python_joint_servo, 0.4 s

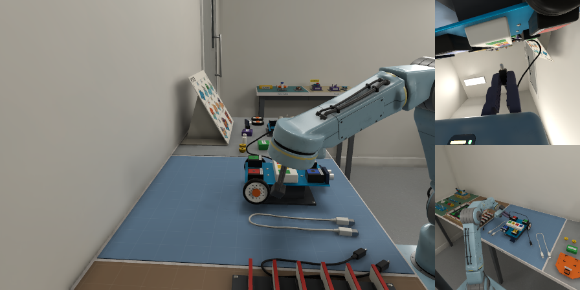R joints -38 28 -13 85 -100 129 74, 525 87 140, 0 -93 -37, 100 0 0, 11. Torso joints 247. Base. Camera 610 837 376, 9 -95 -29, -100 -9 -1
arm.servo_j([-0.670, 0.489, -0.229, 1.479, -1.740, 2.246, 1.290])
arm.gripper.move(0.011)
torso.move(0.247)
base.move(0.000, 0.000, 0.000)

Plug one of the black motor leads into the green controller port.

arm.servo_j([-0.651, 0.505, -0.199, 1.521, -1.708, 2.206, 1.369])
arm.gripper.move(0.000)
